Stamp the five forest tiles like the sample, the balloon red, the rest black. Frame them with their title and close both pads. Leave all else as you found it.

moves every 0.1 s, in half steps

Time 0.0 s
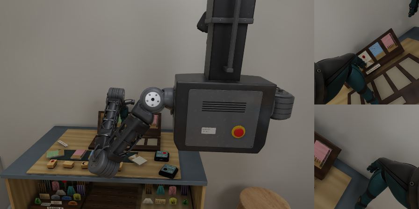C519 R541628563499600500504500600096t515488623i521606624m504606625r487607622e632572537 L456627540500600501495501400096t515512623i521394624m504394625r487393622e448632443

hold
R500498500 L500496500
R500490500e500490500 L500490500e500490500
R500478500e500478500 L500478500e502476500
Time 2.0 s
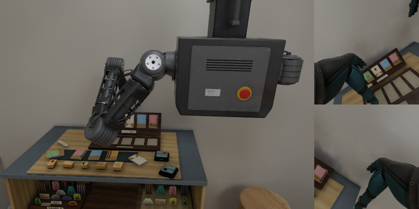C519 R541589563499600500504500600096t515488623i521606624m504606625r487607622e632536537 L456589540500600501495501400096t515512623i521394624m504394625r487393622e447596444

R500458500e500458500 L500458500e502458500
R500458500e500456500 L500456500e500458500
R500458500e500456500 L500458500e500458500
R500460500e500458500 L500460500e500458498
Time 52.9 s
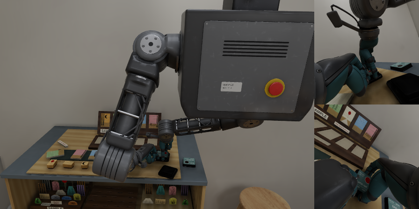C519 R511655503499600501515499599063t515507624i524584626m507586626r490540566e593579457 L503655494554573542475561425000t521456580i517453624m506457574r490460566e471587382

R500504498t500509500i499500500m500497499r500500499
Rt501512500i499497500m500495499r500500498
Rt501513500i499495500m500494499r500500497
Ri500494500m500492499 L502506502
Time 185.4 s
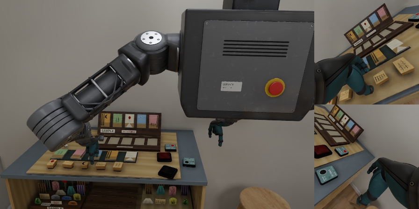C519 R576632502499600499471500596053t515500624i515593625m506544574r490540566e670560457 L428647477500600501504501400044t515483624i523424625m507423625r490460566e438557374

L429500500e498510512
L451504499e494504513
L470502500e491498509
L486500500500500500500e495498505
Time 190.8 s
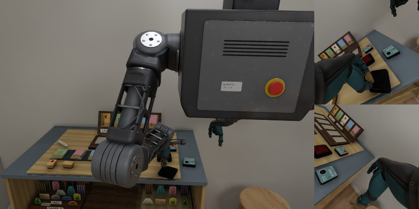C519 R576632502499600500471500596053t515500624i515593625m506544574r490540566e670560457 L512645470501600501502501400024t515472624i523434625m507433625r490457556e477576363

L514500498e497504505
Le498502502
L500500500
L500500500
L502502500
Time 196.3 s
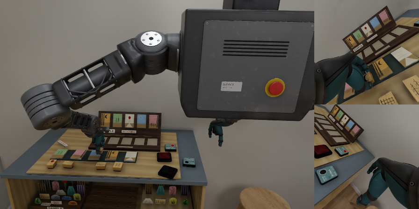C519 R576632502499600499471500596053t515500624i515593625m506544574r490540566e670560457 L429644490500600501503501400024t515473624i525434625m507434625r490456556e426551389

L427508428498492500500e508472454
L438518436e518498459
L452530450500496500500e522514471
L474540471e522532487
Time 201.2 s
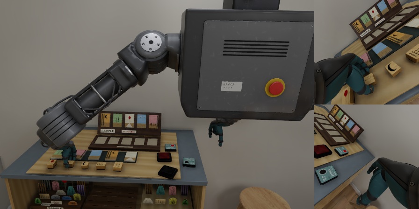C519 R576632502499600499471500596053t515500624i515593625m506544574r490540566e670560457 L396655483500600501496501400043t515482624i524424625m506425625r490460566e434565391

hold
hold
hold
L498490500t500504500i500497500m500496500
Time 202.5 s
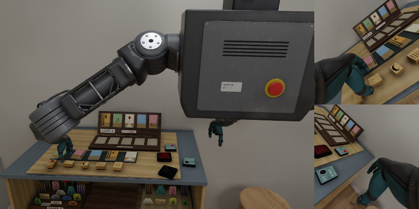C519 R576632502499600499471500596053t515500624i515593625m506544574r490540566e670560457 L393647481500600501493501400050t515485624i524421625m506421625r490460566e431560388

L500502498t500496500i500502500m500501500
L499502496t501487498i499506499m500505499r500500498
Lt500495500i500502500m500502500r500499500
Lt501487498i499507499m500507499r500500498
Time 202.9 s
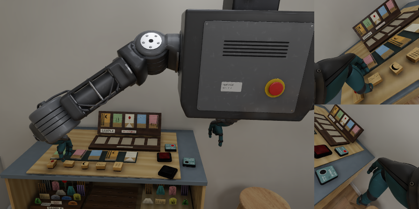C519 R576632502499600499471500596053t515500624i515593625m506544574r490540566e670560457 L393647480500600501493501400038t515477624i524425625m506424625r490460565e432560388

Lt499505501i500500501m500501501r500500501
hold
L502500500
L510506499m500499500
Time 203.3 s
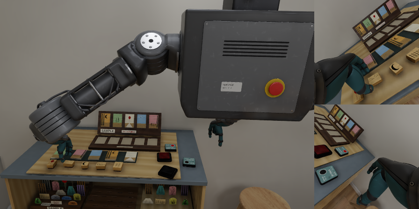C519 R576632502499600499471500596053t515500624i515593625m506544574r490540566e670560457 L393647480500600501493501400041t515481624i523425626m506425626r490460566e432560388

L518514499
L518528499
L510536501
L502534500
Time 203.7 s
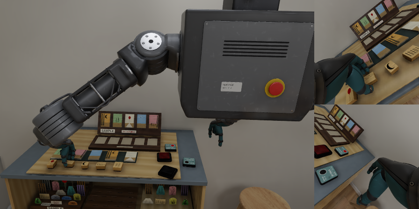C519 R576632502499600499471500596053t515500624i515593625m506544574r490540566e670560457 L396653480500600500493501400042t514482624i523425626m506425625r490460566e433562388

L500524500
L500514500
hold
hold
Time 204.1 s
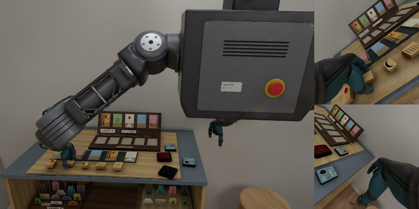C519 R576632502499600499471500596053t515500624i515593625m506544574r490540566e670560457 L396655480500600501493501400042t514482624i523425626m506425625r490460566e434564390

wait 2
Lt501495500i500507500m500505500
hold
Lt500495500i500507499m500505500
Lt500496500i500507499m500505500
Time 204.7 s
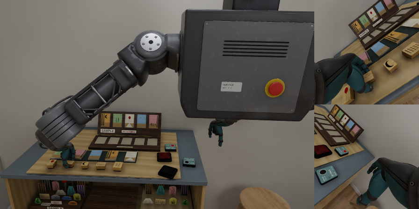C519 R576632502499600499471500596053t515500624i515593625m506544574r490540566e670560457 L396655480500600501493501400032t515477624i523432626m506430625r490460566e434564390

Lt500496500i500506500m500505500
Lt500496500m500505500
Lt500501500i500499500m500505500
Lt501493499i500504499m500503499
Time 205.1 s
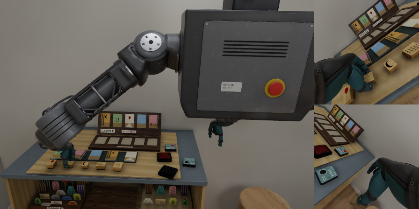C519 R576632502499600499471500596053t515500624i515593625m506544574r490540566e670560457 L396655480500600501493501400026t515476625i524435626m506434626r490460566e434564390

Lt502478494i499511496m500509496r500500498
Lt503465487i498517494m499514493r500500497
Lt504464484i497518493m499516492
Lt504463484i497519493m499517492r500500497
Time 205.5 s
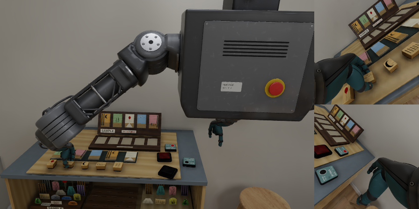C519 R576632502499600499471500596053t515500624i515593625m506544574r490540566e670560457 L396655480500600501493501400022t515473624i524437625m506435625r490460563e434564390

L500498500t504464485r500500497
L500486500i497520493
L502472500r500500497
L516454500500502500500
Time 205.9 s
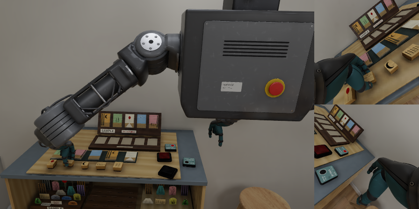C519 R576632502499600499471500596053t515500624i515593625m506544574r490540566e670560457 L396653480500600501493501400022t515473624i524437626m506435625r490460560e433563389

L538446499500504500500
L570458496500506500500r500499498e494458458
L596478492500508500500e514480456
L610492492500508500500e530506457
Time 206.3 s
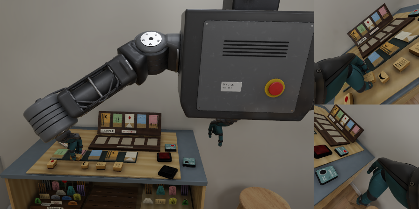C519 R575632502499600499471500596053t515500624i515593625m506544574r490540566e670560457 L409644479500600500489500401022t515473624i524437626m506435625r490459557e433556380

L612500492500508498500r500499499e547528459
L610502492500510498500e551534462
L610502494500510500500e548528469
L612502494500508500500r500499499
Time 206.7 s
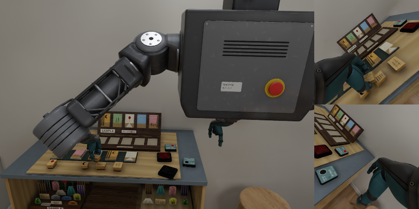C519 R576632502499600499471500596053t515500624i515593625m506544574r490540566e670560457 L432644477500600500483500401022t515473624i524437626m506435625r490458556e443562372

L612502492500508498500
L612502490500508498500
L612502492500510500500
L612502494500510500500
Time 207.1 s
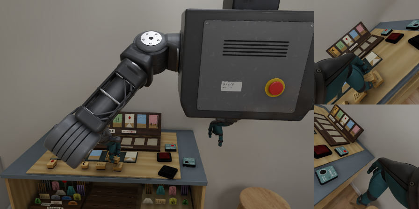C519 R576632502499600499471500596053t515500624i515593625m506544574r490540566e670560457 L455645475500600500477500403022t515473624i524437626m506435625r490457556e451566367

L612502494500510498500
L612502492500508498500
L612500492500508498500e566528484
L612500492500508498500e569528488
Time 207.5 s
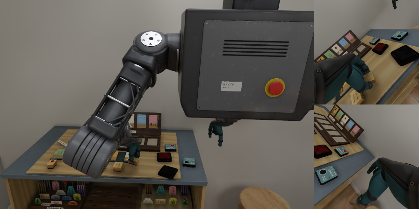C519 R576632502499600499471500596053t515500624i515593625m506544574r490540566e670560457 L478645473501600500471500404022t515473624i524437626m506435625r490457556e463571364

L612502492500510500500
L608502493500510500500e552520495
L604500493500508500500e544516498
L590500493500506498500e521510503
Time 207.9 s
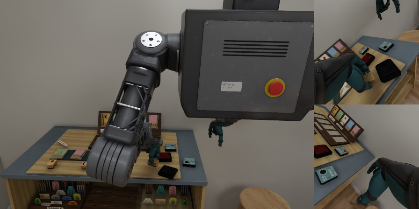C519 R576632502499600499471500596053t515500624i515593625m506544574r490540566e670560457 L501645471500600500465500406022t515473624i524437626m506435625r490457556e475576363

L574502493500506498500e509508505
L550502497e503506506
L532500499500502500500e499504504
L516500500
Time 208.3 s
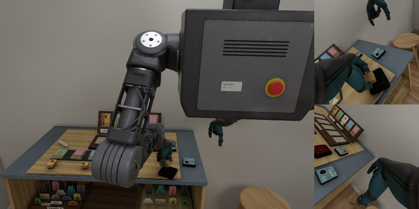C519 R576632502499600500471500596053t515500624i515593625m506544574r490540566e670560457 L513645470501600500463501407022t515473624i524437626m506435625r490457556e476577364

hold
hold
hold
L504508499502500500500e498500500
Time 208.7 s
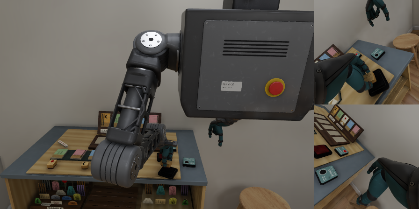C519 R576632502499600499471500596053t515500624i515593625m506544574r490540566e670560457 L513645470501600500463501407022t515473624i524437626m506435625r490457556e476577364

L510518499504500501500e496502503
L512526498e489504508
L508528499e491504509
L502524500e497504507
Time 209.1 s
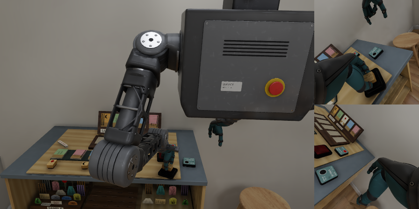C519 R576632502499600500471500596053t515500624i515593625m506544574r490540566e670560457 L515651470500600502463502407022t515473624i524437626m506435625r490457556e475578366

L500520500i497520492m499516493e501504504
Le500504502
hold
L499500496
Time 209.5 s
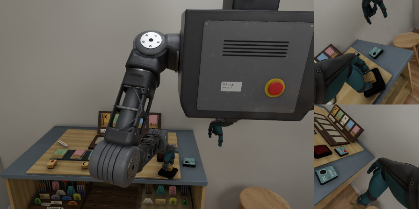C519 R576632502499600499471500596053t515500624i515593625m506544574r490540566e670560457 L515651471500600503463503407022t514473624i525438625m506435625r490457556e475578366

L497488496
L484472504500498500500
L466462515500496500500
L437470525500492500500
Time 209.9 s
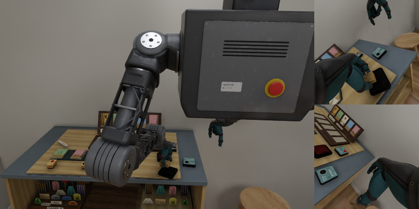C519 R576632502499600499471500596053t515500624i515593625m506544574r490540566e670560457 L511645472500600502464502407022t514473624i525438625m506435625r490457556e473577366

L414484535500490500500t506464484
L401494541500488500500
L397498541500488500500
L399502541500488500500
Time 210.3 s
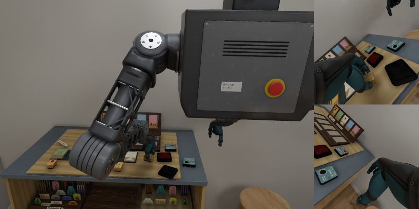C519 R576632502499600500471500596053t515500624i515593625m506544574r490540566e670560457 L491644480500600502472502404022t515473624i525437625m506435625r490457556e462576371

L399502541500488502500
L399500541500488502500
L399500541498488500500
L399502541498488500500
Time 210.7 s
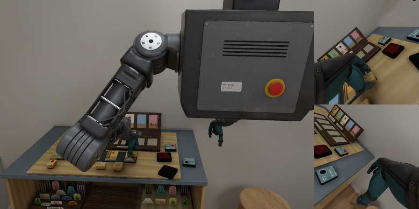C519 R576632502499600500471500596053t515500624i515593625m506544574r490540566e670560457 L470645489500600501480501402022t515473624i525437625m506435625r490457556e452574378

L399500541500488500500t506464485i495520492
L399502539500490500500
L399500541500490502500
L399500541500488502500e469494541
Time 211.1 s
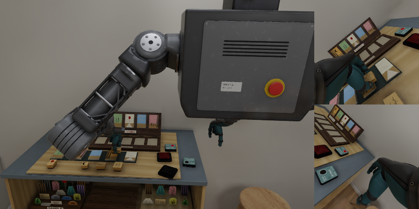C519 R576632502499600500471500596053t515500624i515593625m506544574r490540566e670560457 L449645498500600501488501401022t517473624i522437626m505437625r490457556e443572386

L401502541500488500500e474494542
L400502539500488500500t503463485m500514494e472492544
L404500538500490500500e474492546
L420500532500490500500
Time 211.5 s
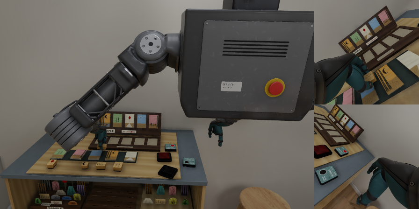C519 R576632502499600500471500596053t515500624i515593625m506544574r490540566e670560457 L429645506500600501496501400022t517473624i522437626m505437625r490457556e437570395

L435500526500492500500
L458502516
L475502510500498502500t502464485
L488500504
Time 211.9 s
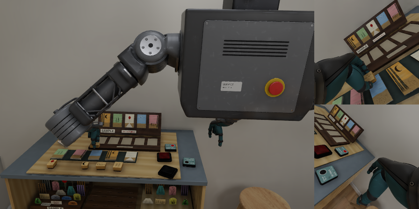C519 R576632502499600499471500596053t515500624i515593625m506544574r490540566e670560457 L421645509500600501499501400022t516473624i522437626m505437625r490457556e435569401

L494500501
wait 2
L500500500
hold
Lt502464485
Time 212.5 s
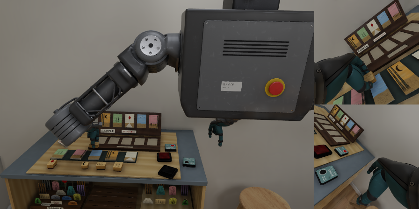C519 R576632502499600499471500596053t515500624i515593625m506544574r490540566e670560457 L420645509500600501499501400022t516473624i522437626m505436625r490457556e435569401

hold
L502502500498498500500
L506510501498496500500
L510522503500494498500
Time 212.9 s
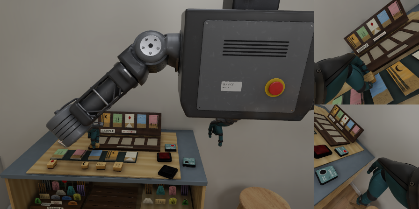C519 R576632502499600499471500596053t515500624i515593625m506544574r490540566e670560457 L421647510500600500501500400022t515473624i522437626m505436625r490457556e435570401

L510530503
L506534501500496500500
L502528502
L502522500
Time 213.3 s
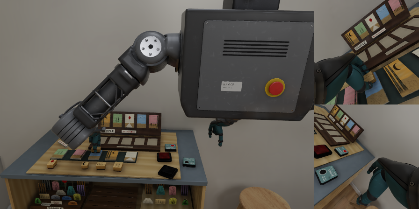C519 R576632502499600499471500596053t515500624i515593625m506544574r490540566e670560457 L422652510500600500503500400022t515473624i522437625m505436625r490457556e438573403

L502512500t501464485
L501510496
L501500496
L501486496
